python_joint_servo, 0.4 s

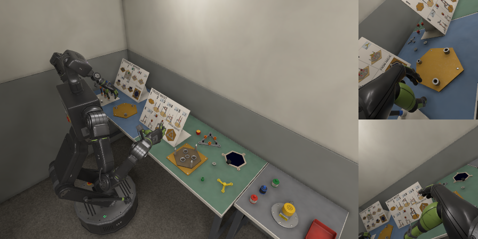R joints -14 39 73 122 -66 91 -132, 276 -380 377, 23 92 -31, 97 -25 0, 96, tips 15 -12 123, 21 106 124, 4 106 125, -13 107 122, -28 104 102. L joints 20 104 -58 110 132 -20 -55, 339 443 100, 0 -2 -100, -87 50 -1, 38, tips 15 -20 124, 23 -74 126, 6 -73 125, -10 -41 67, -21 -39 60. Torso joints 440. Base. Camera -134 -1157 1141, 48 62 -63, 81 -58 4
right.servo_j([-0.249, 0.680, 1.267, 2.131, -1.160, 1.585, -2.311])
right.gripper.move(0.096)
right.move_thumb(0.015, -0.012, 0.123)
right.move_index(0.021, 0.106, 0.124)
right.move_middle(0.004, 0.106, 0.125)
right.move_ring(-0.013, 0.107, 0.122)
right.move_little(-0.028, 0.104, 0.102)
left.servo_j([0.347, 1.821, -1.004, 1.915, 2.306, -0.353, -0.955])
left.gripper.move(0.038)
left.move_thumb(0.015, -0.020, 0.124)
left.move_index(0.023, -0.074, 0.126)
left.move_middle(0.006, -0.073, 0.125)
left.move_ring(-0.010, -0.041, 0.067)
left.move_little(-0.021, -0.039, 0.060)
torso.move(0.440)
base.move(0.000, 0.000, 0.000)

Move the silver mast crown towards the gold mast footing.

right.servo_j([-0.249, 0.680, 1.267, 2.132, -1.160, 1.585, -2.310])
left.servo_j([0.348, 1.822, -1.004, 1.915, 2.306, -0.354, -0.955])
left.move_middle(0.006, -0.074, 0.126)
left.move_little(-0.022, -0.040, 0.059)
base.move(-0.001, 0.001, -0.015)
